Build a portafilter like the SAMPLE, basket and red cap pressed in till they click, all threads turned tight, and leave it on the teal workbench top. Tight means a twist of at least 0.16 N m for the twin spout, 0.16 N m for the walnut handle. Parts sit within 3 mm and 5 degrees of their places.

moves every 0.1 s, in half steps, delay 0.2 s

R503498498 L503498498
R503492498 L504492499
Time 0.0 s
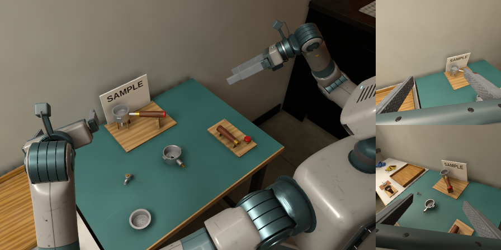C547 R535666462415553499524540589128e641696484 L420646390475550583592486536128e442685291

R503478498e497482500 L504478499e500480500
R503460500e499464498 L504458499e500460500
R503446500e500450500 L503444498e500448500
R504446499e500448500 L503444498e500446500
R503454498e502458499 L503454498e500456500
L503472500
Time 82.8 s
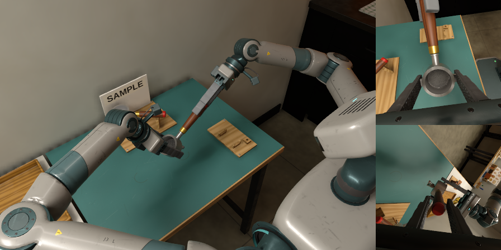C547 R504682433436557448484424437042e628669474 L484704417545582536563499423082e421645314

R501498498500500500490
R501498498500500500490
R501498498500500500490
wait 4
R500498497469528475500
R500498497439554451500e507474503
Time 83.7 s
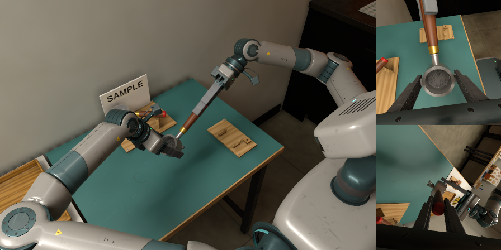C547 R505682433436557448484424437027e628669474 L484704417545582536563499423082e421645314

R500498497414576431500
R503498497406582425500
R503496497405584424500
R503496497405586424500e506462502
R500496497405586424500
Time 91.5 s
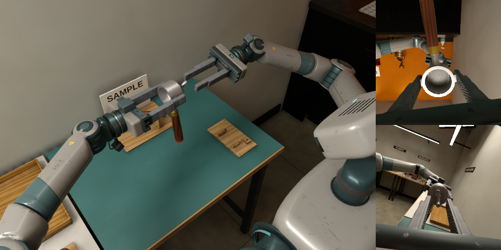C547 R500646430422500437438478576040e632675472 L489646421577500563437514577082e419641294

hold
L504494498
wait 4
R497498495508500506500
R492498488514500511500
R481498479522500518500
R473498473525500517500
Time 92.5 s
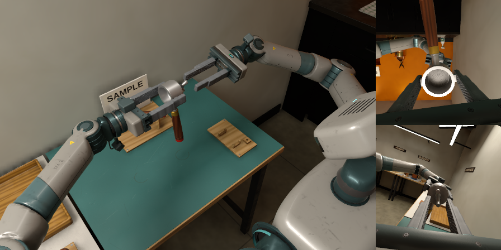C547 R500646430422500437438477575040e632675472 L489646421577500563437514577082e419641295

R468498469520500513500
R467498468
R473498473
R481498479
hold
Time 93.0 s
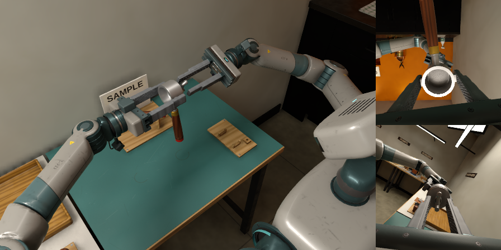C547 R495646426423501437441462571040e626676473 L489646421577500563437514577082e419641295

hold
hold
hold
R501498498500500500460
hold
hold
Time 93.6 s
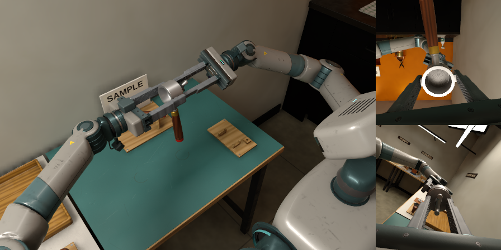C547 R492646423423501437442461571040e623676473 L489646421577500563437514577082e419641295

hold
hold
hold
R501498498463500470500e505478504 L504496498537500530500
R501498498425500440500 L504496498575500560500
R501498498394500415500 L504496498606500585500
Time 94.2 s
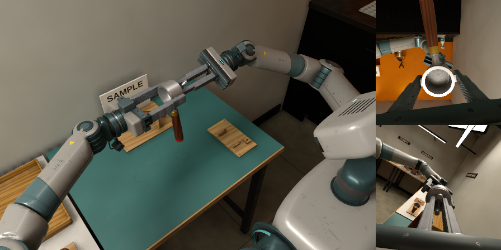C547 R492646423423501437441461571018e623676473 L489646421577500564437513577082e419641294

R503498497386502406500 L504498498617500591500
R501498496384502405500e517432508 L504496498618500592500
R503498497384502405500 L504496498618500592500
R500498497382502405500 L504496498617500594500
R500498497382502405500 L503496500618500595500
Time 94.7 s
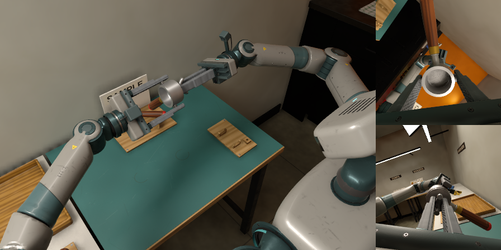C547 R492646423423501437443544570018e626665475 L489646421577500564452434558082e418651295

R501498498383502403500 L503496500618500595500
R501498498383500403500 L503496500620500594500
R500498497383500403500e498432499 L503496500620500594500
R500500497384500405500 L503496497620500594500
R500498497386502403500 L504494498619500595500e512564523
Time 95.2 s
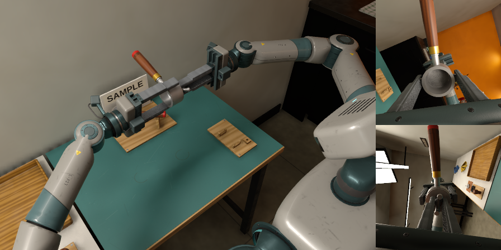C547 R492646423423500436506600493018e628653475 L489646421577500564522406474082e419664297

R500500497386500403500 L504494498618500595500
R501500498384502402500 L504494498619500595500
R501500498384502402500 L504496498618500595500
R501500498384502402500 L503494500617502594500e522570536
R500500497384502402500 L503494500617500594500
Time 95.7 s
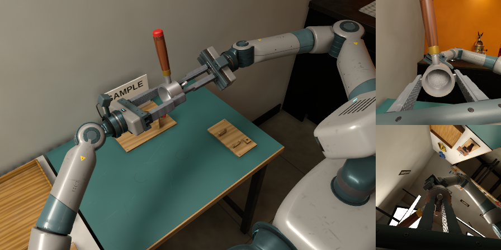C547 R492646422423500436559538429018e628639474 L489646420577500564564488424082e421678300

R500500497383502403500e481426485 L503494500617500594500e525562536
R500500497389500408500 L503494500612500587500
R498498499422502435500 L503494500581500562500
L503494500545500534500
R501500498486500486500
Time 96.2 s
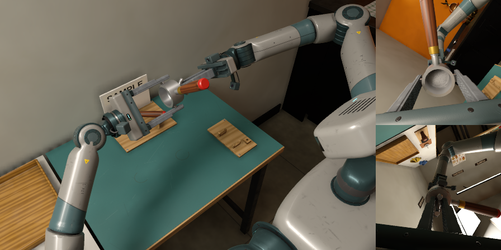C547 R492646422423500436549437440018e626625472 L489646421577500563537581455082e426691307

R501500498
hold
hold
hold
R500500497503502500540
R500500497503502500540
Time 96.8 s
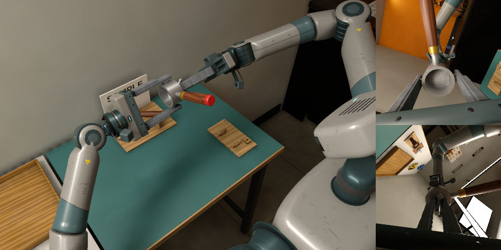C547 R491646422423501436542425449018e625622470 L489646421577500564528589465082e428694309

R500500497502502501540
R503496497502500501515
hold
hold
R503498497
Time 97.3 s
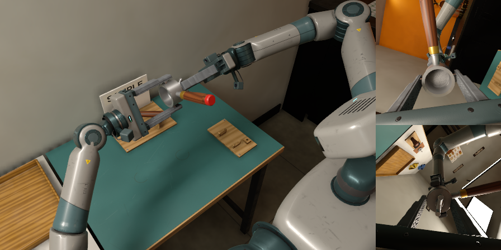C547 R491646422423501437542426448062e625622471 L489646421577500563529589465082e428694309

hold
R503498497519500515500 L503496497481500482500
R503498497550500540500 L503496497450500457500
R503498497581500565500 L503496497420500433500
R501498498597498580500 L503496497402502421500e476446473
R503498500603498585500 L501498498396502416500
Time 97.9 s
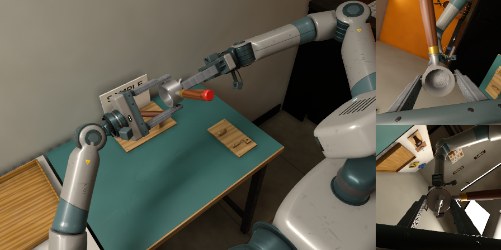C547 R491646422423501437547435441062e626623471 L489646421577499564536583457082e427693308

R503498500605498587500 L500496497395500413500
R503498500605500587500 L500498497397500415500
R501498498605500587500 L503496497397500415500
R503498497605500587500 L503496497397502415500
R501498498605500587500e498552506 L501496498396502416500
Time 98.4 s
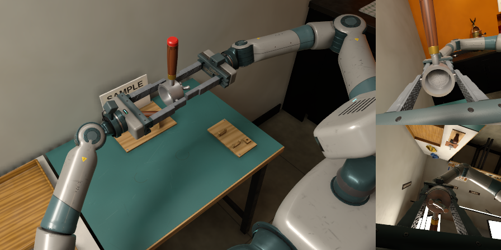C547 R491646422423501436562523425062e628636474 L489646421577499564564503423082e422681302

R503498500606500585500 L501496498396502416500
R503498500606498585500 L501496498396500416500e488436486
R503498497606498585500 L503496497397500415500
R503498497603498585500 L503496497397500415500
R503498497603498585500 L501496498397500415500
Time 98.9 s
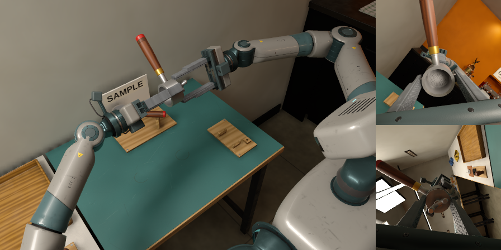C547 R491646422423501437529590467062e628646475 L489646421578500563541424449082e420670298

R501498498605498587500 L501496498396502416500
R503498500586500572500 L501496498414500431500
R503498500553500545500 L503496497447500457500
L503496497
hold
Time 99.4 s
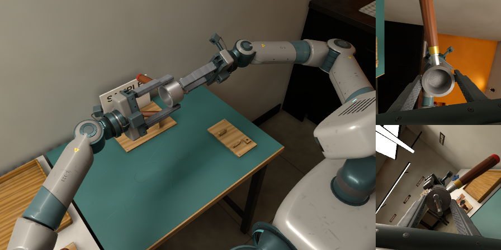C547 R491646422423502436465583544062e627658475 L489646421577500563478406526082e418658296

R501498498502500501500
hold
R501498498500500500460
R503498497500500500460
R503498497500500500460
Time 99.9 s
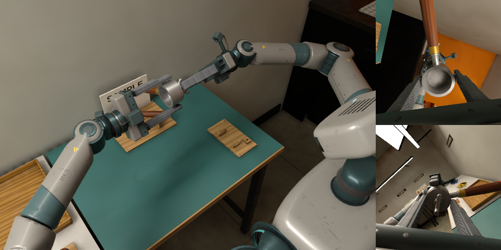C547 R491646422423501437458574553062e627660475 L489646421577500564471411536082e418656295

R503498497500500500473
hold
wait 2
L501496498503500500500
hold
hold
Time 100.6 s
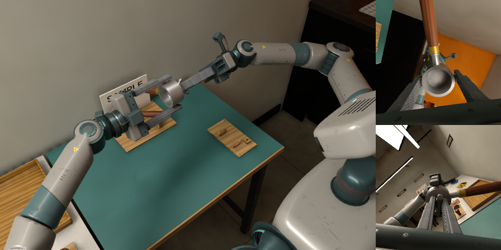C547 R491646422423501437458574552018e627660475 L489646421577500564471411536082e418656295

hold
R503498497466500472500 L503494497536500529500
R503498497431500445500 L504494498569500555500
R503498497405500424500 L504494498595500576500
R501498498398500416500 L503496497604500581500
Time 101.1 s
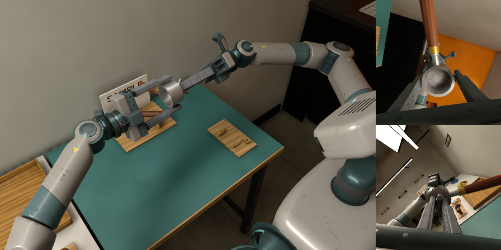C547 R491646422423501437460577550018e627659475 L489646421577500564474409532082e418657295

R500498497397500415500e498438499 L501496498607500584500e508558519
R500498497397500415500 L501496498607500584500
R501500498395502413500 L503496500607500584500
R503500497396502412500 L504496498607500584500
R501500498396502412500 L504494498606500585500
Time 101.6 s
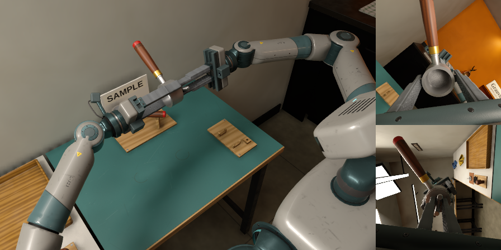C547 R491646422423500436521595475018e628649475 L489646421577500564536417457082e419667297

R501500498397500415500 L503494500606500585500
R501500498397500415500 L503494500606500585500
R501500498396500412500 L503494500607500584500e519558528
R500500497396500412500 L503494497606500582500
R500500497396500412500e483428486 L503494497606500582500
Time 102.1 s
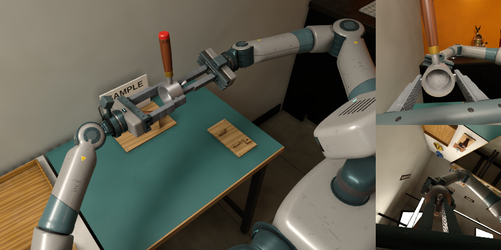C547 R491646422423500436561526425018e628638474 L489646421577500564564501423082e422680302

R500500497398502413500 L503494497604500584500
R500500500403502417500 L503496500600500580500
R500500500431502439500 L503496500572500558500
L504496498
hold
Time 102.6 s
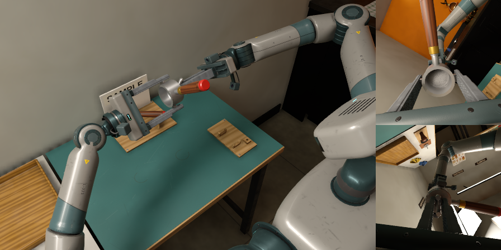C547 R491646422423501436549436441018e626625471 L489646421577500564536582456082e426691307

hold
hold
hold
R500498497497502497540
R500498497497502497540
R503498497497500497527
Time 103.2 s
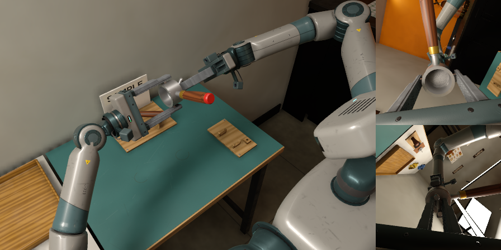C547 R491646422423501436543427447020e625622471 L489646421577500564530588464082e428694309

hold
hold
hold
R506498502
R515498510
R532498523504500501500
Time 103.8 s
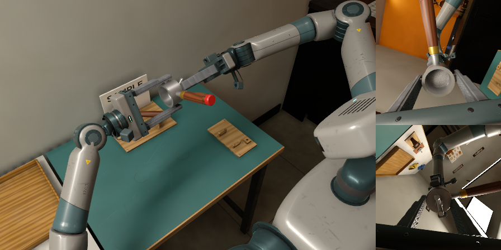C547 R491646422423501436542426448063e625622471 L489646421577500564529589465082e428694309

R552500537509500505500
R563508546525500510540 L504506498502500507500
R566518548546502519540 L504522498502498522500
R558528539571500529540 L503546500505500548500
R547538530595496538533e544486487 L500574500508502576500
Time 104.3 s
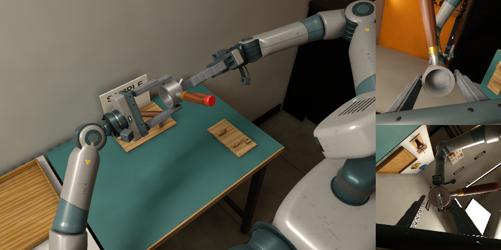C547 R498646428423502437543429444064e632621470 L489646421577500564528589465082e428694309

R538544523611488543500 L498598499509510597500
R535548520620482545500 L494610498509518610500
R533550519623476545500 L489614494507526613500
R535550520623472542500 L488614493501536614500
R534550522622464539500 L489612491496544610500e503420577
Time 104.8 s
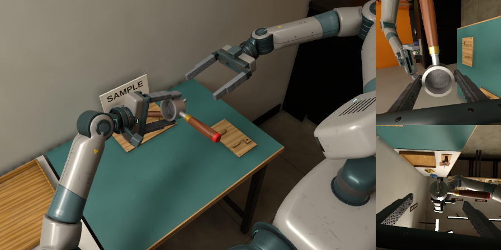C547 R508656435422524442560500420128e643619467 L489665421567543561468591472082e424683311

R535548520620458535500 L488608490489552606500
R534550522619452534500 L486606489484556600500
R535550520617446530500 L484606487480556589500
R535550520616440529500e502480491 L486608489477552574500
R536548522614434525500 L489608488476546558500
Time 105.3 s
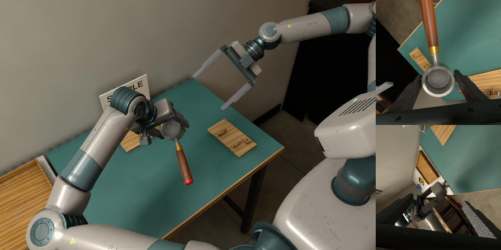C547 R515666440427549453565571472128e648616465 L486689420533586539408538493082e424668326

R536548522612428521500 L492610491479536545500
R536546522608424515500 L496614492483526530500
R536546519605420513500e493508505 L498614493491516518500
R536546522601414509500 L499608494
R536544522596412505500 L501594496
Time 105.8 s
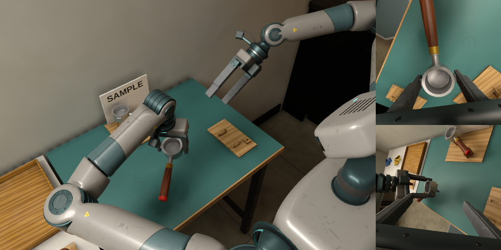C547 R523677445437570467542567562128e649613463 L484713419507598520402503518082e430667339

R535542520588414499500 L501578496
R532536518577422497500 L501558496
R524530514561434495500 L501542496
R520522511542450495500 L501528498
R513512506527468496500e486492502 L503518497
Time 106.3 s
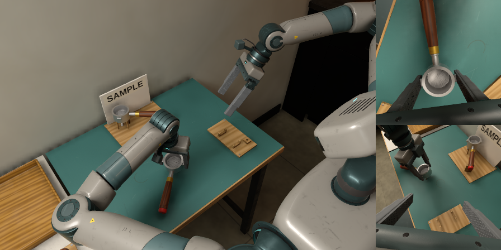C547 R530686450450585483488512599128e648615464 L484731418505598519402501520082e431677338

R509506502515482497500 L501510498
L500502497499500502500
L500498497
hold
hold
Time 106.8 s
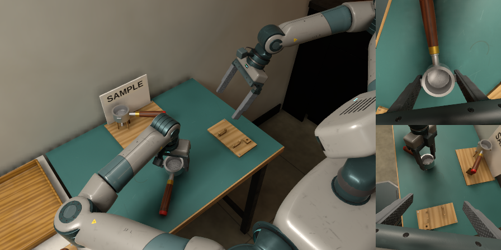C547 R532688451454588488469497595128e647614464 L484735418505598519402501520082e432679338

hold
R500498497
R498498496
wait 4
L500500497500500500530
hold
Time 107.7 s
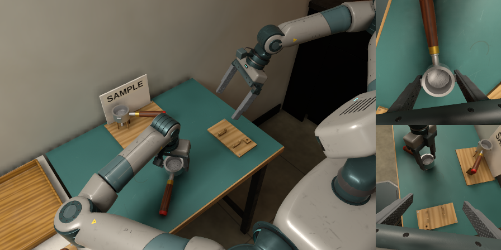C547 R532688451455588488469497595128e646614464 L484735418505598519402501520082e432679338

hold
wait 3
L503494497
L501484496
L499464492
L496438486
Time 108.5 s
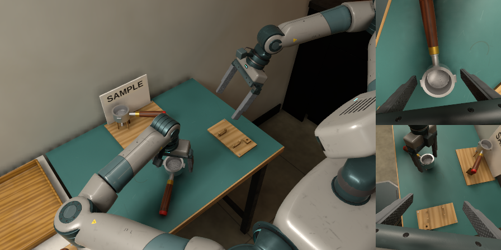C547 R532688451455588488469497595128e646614464 L484735418505598518402501520112e432680338

L486418479502498504500
L474408472507498508500
L456406465512498514516
L440412460515496520500
L431422458517494524500
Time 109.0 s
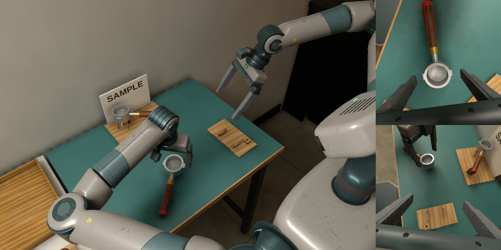C547 R532688451455588488469497595128e646614464 L483723416503598520402499519112e430672337

L432434461517494524500
L442450466514496521500
L458466476509496515500
L474478484505498509500
hold
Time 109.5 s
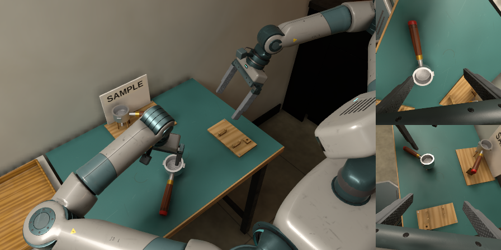C547 R532688451455588488469497595128e646614464 L470707408487594531403482515128e424663325

hold
hold
hold
hold
hold
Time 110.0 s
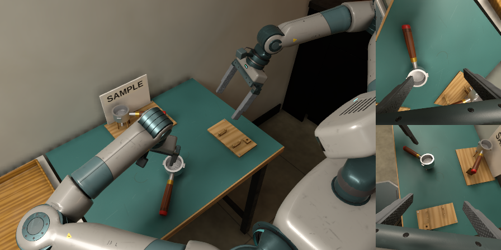C547 R532688451455588488469497595128e646614464 L467705406483593533403478514128e423661323

L500500497
hold
hold
hold
hold
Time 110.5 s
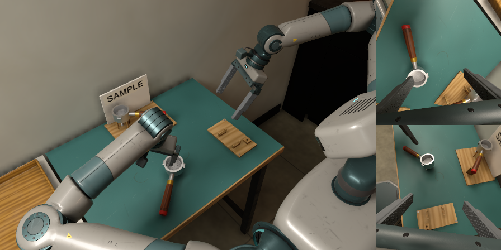C547 R532688451455588488469497595128e646614464 L466705406483593533404478514128e423661323

done
